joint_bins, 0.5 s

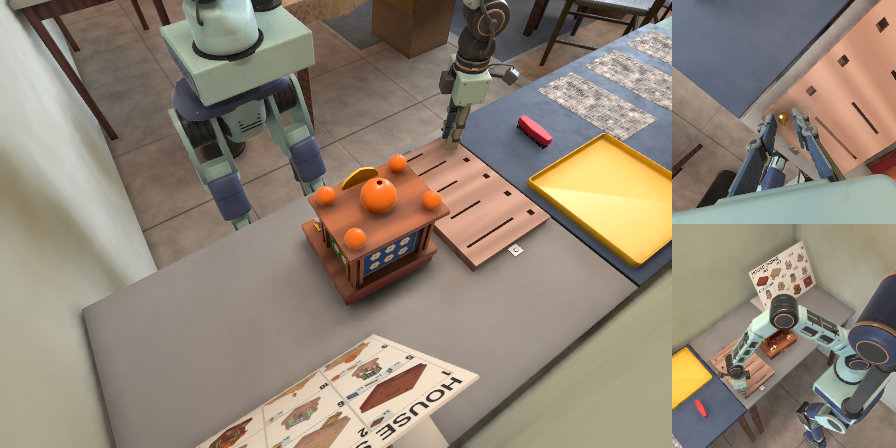R joints -38 49 12 101 -17 32 0, 369 366 27, 0 0 -100, 87 -50 0, 29. Torso joints 383. Base. Camera 804 -210 629, -50 29 -81, 54 84 -4

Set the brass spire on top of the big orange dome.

128 129 128 127 128 127 128 0 128 128 128 128
